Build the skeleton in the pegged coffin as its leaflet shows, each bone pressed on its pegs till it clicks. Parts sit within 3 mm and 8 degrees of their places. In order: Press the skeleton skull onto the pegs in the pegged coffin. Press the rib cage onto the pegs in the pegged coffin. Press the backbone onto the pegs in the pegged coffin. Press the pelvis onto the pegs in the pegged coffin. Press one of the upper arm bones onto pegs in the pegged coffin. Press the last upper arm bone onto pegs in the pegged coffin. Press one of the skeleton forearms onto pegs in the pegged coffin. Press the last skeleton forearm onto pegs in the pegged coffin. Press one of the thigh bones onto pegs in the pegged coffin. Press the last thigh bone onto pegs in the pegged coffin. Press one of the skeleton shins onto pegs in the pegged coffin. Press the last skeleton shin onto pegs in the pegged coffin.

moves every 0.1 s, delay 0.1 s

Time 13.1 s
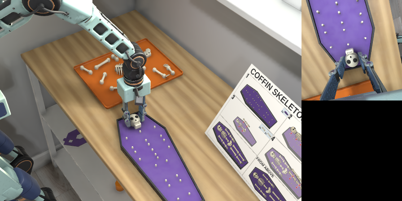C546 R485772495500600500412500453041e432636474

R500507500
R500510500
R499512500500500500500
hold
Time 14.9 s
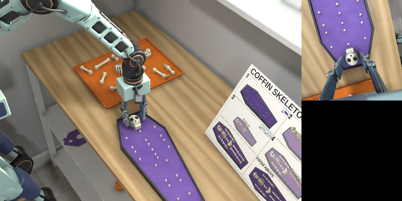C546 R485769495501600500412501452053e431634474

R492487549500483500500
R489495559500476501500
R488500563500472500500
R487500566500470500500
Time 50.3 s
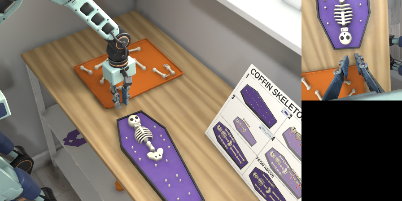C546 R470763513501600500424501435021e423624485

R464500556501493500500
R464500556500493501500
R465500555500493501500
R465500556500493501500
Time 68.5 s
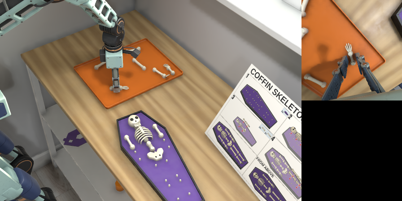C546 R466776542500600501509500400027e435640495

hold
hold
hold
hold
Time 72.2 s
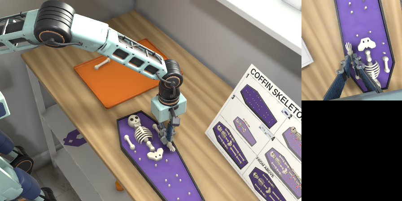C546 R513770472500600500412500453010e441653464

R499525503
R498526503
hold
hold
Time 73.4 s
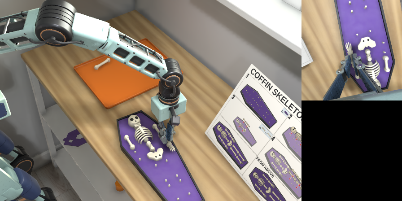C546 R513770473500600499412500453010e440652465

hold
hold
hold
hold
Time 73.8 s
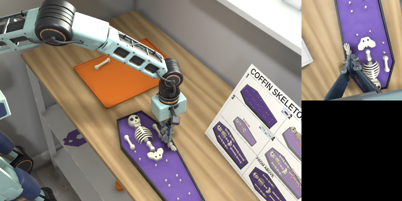C546 R513770472500600499412500453000e440652465

R501499500500500500514
R503497501500500500524
hold
hold
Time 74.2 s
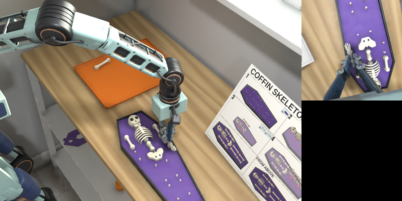C546 R513769473500600499412500453017e440652465

hold
R500500499
R501502497
R503505494
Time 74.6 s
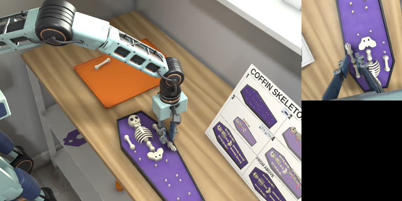C546 R513769472500600499412500453024e440652465

R503507494
R502506496500500500495
R500504497
hold
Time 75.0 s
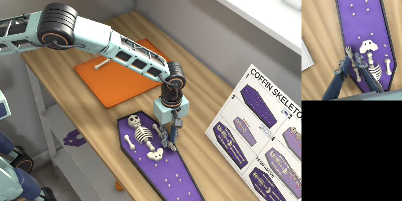C546 R514771470500600499412500453019e441654464

R498501499
R498500499
hold
hold
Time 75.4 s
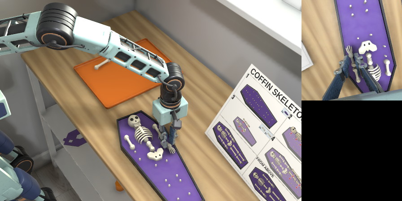C546 R514771470500600499412500453019e441654464

R500501500
hold
R500500500
R499495501
R499490503
R498491505
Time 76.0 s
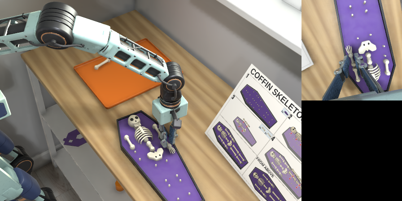C546 R514770470500600499412500453019e441653464

R498495506
R498499504
R499500501
hold
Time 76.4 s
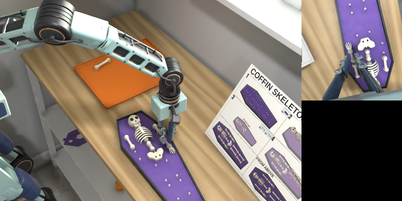C546 R513768472500600499412500453019e440651465

R500500500500500500481
hold
hold
hold
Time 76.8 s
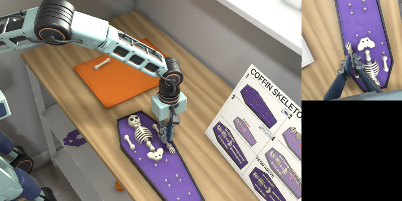C546 R513768472500600499412500453003e440651465

R500501500
R500505500
R500509500
R500510500
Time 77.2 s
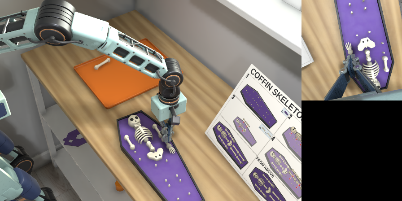C546 R513770472500600499412500453000e440651465

R500509500
R499510500
R499514500
R499514500
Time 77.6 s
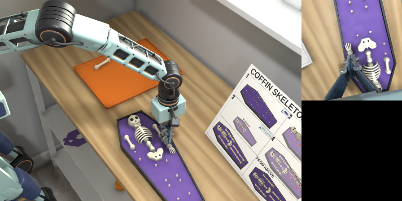C546 R513771472501600499412500453000e441653465

hold
R500507500
R500501500
R500497500
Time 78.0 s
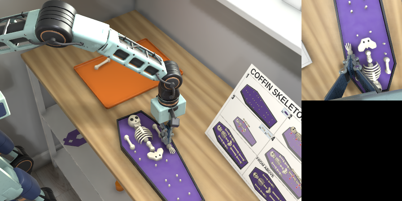C546 R513771472500600499412500453000e441653465

R500494500
R500494500
hold
hold
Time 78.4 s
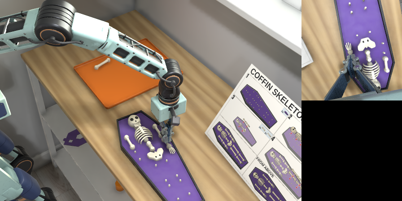C546 R513770472500600499412500453000e440652465

R500492500500500500523e498497495
R501485504e495492497
R501484517e498491507
R502490534501500500500e501494518
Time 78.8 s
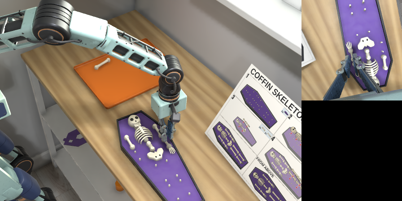C546 R513766473500600499412500453017e439650464

R503495548501500499500e503497524
R503498556501500498500
R503500560501499498500
R504500562501499498500
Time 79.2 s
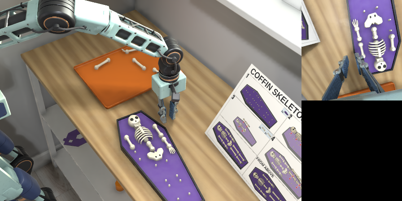C546 R514763494502600501412502453023e440648473

R504501562501500498500
R503500561
R503500560502500498500
R504500560
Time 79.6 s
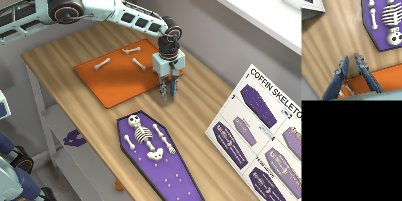C546 R516764524505600502412505453023e442652491

R504500561502500498500
R503501560501499498500
R504501560501499497500
R504502559
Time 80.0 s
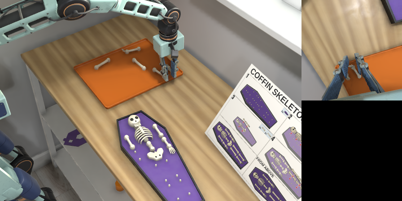C546 R517763548507600504413508452023e443658503

R503508550501500498500
R502514542
R502519524501500499500
R501519511
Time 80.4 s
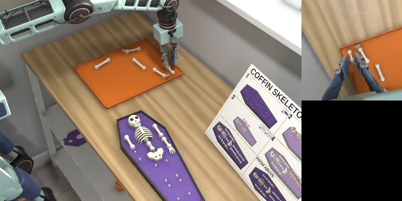C546 R518768568509600504413510452023e442672518

R501511502
hold
hold
hold
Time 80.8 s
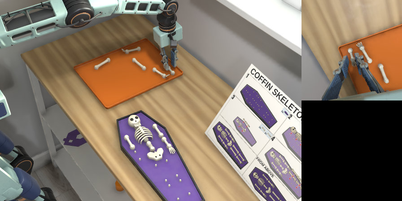C546 R518772570509599505413510452023e441677520

R502502498
R503505497
R502509498
R501512500
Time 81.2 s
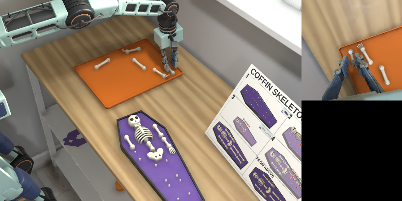C546 R519773569509599505413511452023e442678520

R501510501
R501506500
R500503500
hold
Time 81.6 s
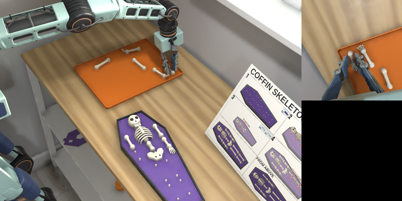C546 R520777569509599505413510452023e442682521

hold
R500499500500501500477
hold
R500500500500500500500
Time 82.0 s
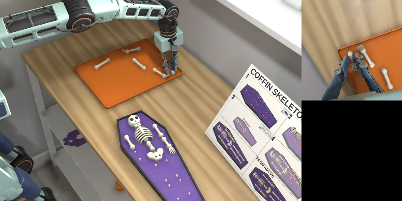C546 R520777569509599505412511453017e442682521

hold
hold
hold
hold
hold
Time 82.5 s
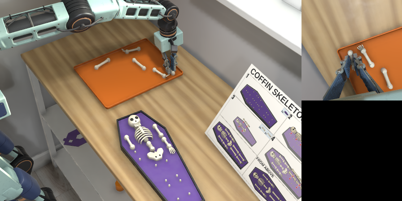C546 R519777569509599505413511453012e442682521

R500491500
R500481498500501500500
R497472487501506501500
R493471473501513502500
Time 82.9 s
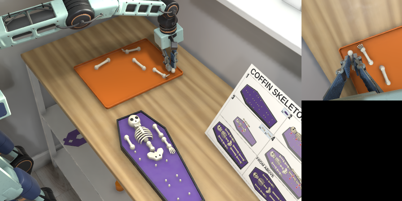C546 R519771568510599505412511454012e442678520

R489478461501524503500
R487488455501533504500
R487496455501536505500
R488499458501536504500
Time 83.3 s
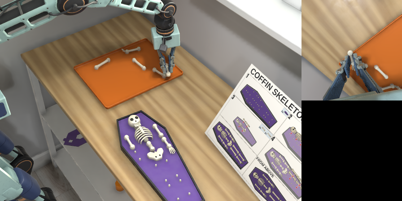C546 R515764551508600504401508492012e441659510

R489500460501536504500
R489500458500537504500
R489500459500537504500
R488500458499538503500
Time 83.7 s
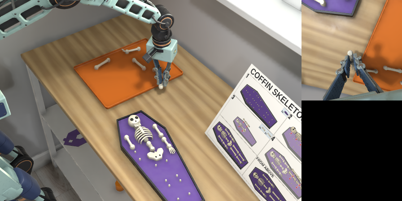C546 R510764533504600502411503546012e439649503

R489500459499537503500
R489500459499536503500
R489500459499536503500
R488500457498537503500
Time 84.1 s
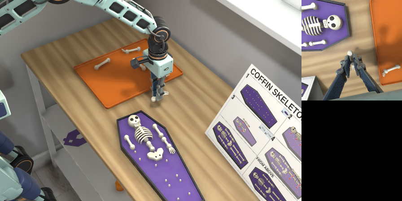C546 R505764515501600500449500586012e436642499

R488500459498537503500
R489500459497537502500
R489499458497537502500
R489500459497537502500
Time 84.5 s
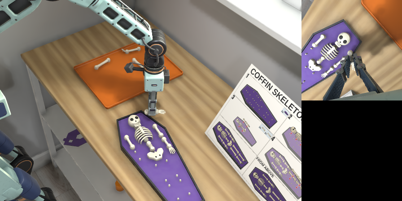C546 R500764497497600498503502600012e434639495

R489500458497537502500
R489500458496536501500e499497491
R488500458496536501500
R488500458496536501500
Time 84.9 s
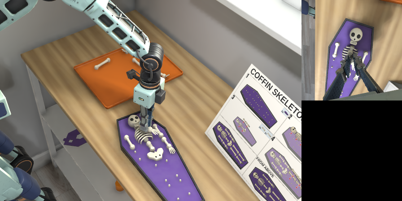C546 R494764477494600496560507579012e433637491

R487504456496533501500
R488508457496527501500
R492514470497517500500
R496517485499508500500
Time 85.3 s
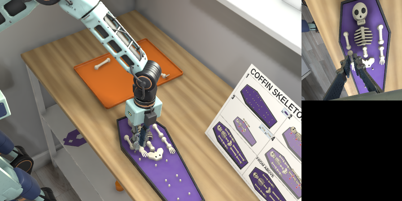C546 R490766461491599495586511550012e435638488

R498513495
hold
hold
hold
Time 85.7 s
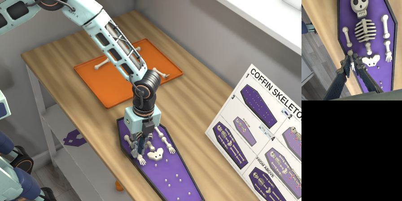C546 R489770459490599495588511547012e437641486

R501500503
R501501504
R501503504
R500505501
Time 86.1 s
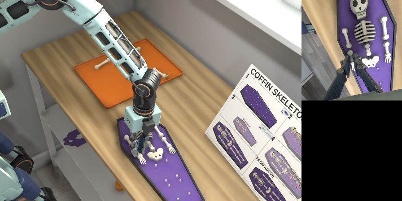C546 R489770460490599495588511547012e437641487

R500506500
R500507500
R500507500
R500508501
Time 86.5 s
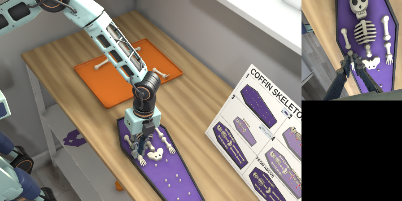C546 R489773460491599495588510547012e438643487

R500509501
R499510501
R499510501
hold
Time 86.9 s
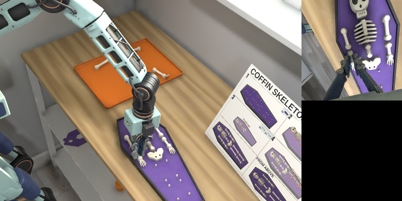C546 R489774460491599495588510547012e438643487

hold
R500504501
R500500501500500501510
R500499501500500500507
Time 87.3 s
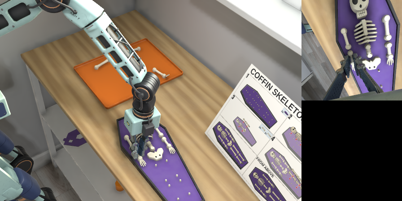C546 R489774460491599495588510547012e438643487

R500499500500500500500
R500499500
hold
R501499500
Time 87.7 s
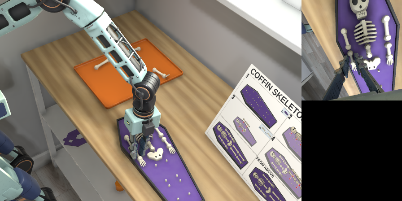C546 R489773460491599495588511547019e438643487

R501497500
R500491500
R499484502500499500504
R496479513500497500500
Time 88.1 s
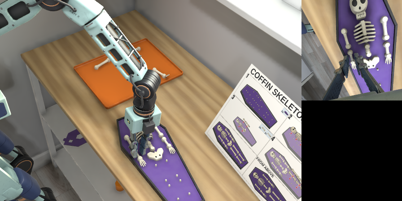C546 R489770460491599495588511547019e437642487

R491480527501493500500
R486486543502485500500
R482494553502478501500
R481498560503473501500
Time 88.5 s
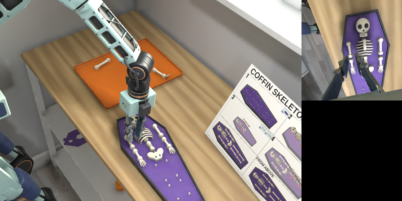C546 R485763474492600496579509561023e431634492

R481500559503471500500
R480500559503470500500
R480500559503471500500
R480500561503471500500
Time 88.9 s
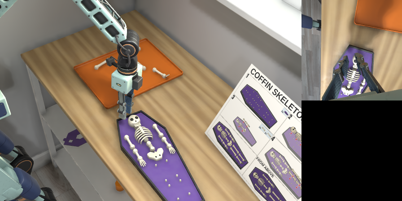C546 R476763499494600496546506589023e424628501

R480500560503471500500
R481500558503471500500
R480500559503470500500
R480500560503470500500
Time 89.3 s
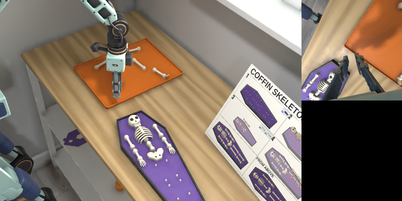C546 R468763525496600497503503600023e419625509

R481500560502471499500
R481501558502471499500
R480501559502471499500
R480500559502472499500
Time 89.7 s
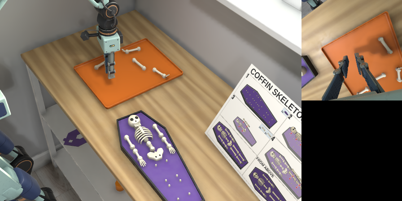C546 R459763551498600499459501591023e415626518

R481502557502474499500
R483508552501479499500
R487515541501487499500
R491519524501493500500
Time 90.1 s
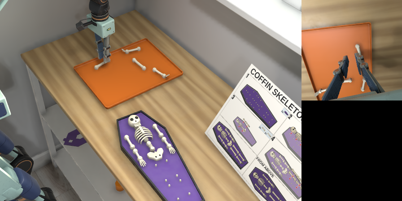C546 R452766574500600499431501572023e413631528

R497519509
R500512502
hold
hold
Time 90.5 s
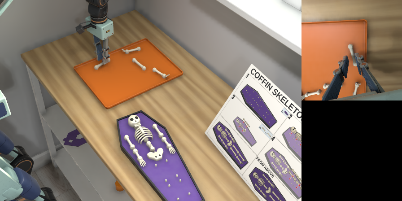C546 R450772579500600500428500569023e414637534

hold
R498502500
R496505501
R497509501
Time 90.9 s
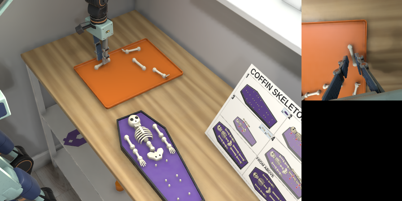C546 R450773579500600500428500569023e414637534

R499511501
R500509500
R500505500
R500502500
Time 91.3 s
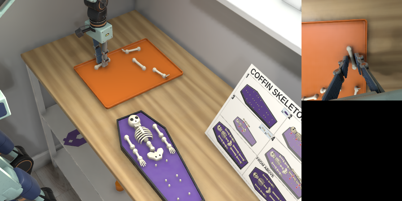C546 R449776579500600500428500569023e415639535

hold
R500500500500500500477
R500500500
hold
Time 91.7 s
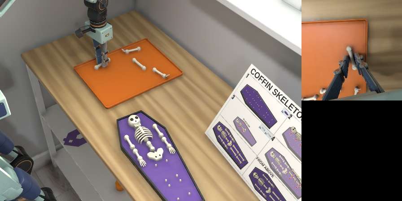C546 R449777579500600500428500569017e415639535

hold
hold
hold
hold
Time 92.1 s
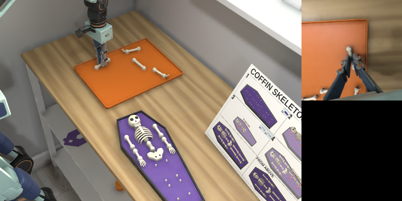C546 R449777579500600500428500569009e415639535

hold
R500491500
R501481498
R505473488500499500500
R511471475500496500500
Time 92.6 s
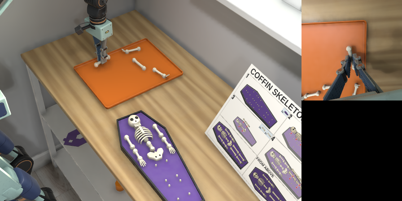C546 R450771578500600500428500569009e414637534

R519478458500492500500
R524488445500488501500
R526496440500485501500
R527499439500483500500
